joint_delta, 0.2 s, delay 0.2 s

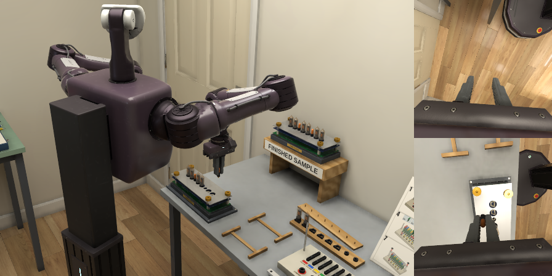R joints 104 30 -113 116 -71 3 100, 396 -95 957, 0 0 -100, -96 27 0, 10. L joints 120 71 -133 105 -74 5 -148, 428 393 962, 0 0 -100, -100 -1 0, 36. Torso joints 780. Base. Camera -716 -944 1741, 70 57 -42, 63 -77 1

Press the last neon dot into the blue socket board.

R453396479437544470539490 L500499501502500500503500 B500500500
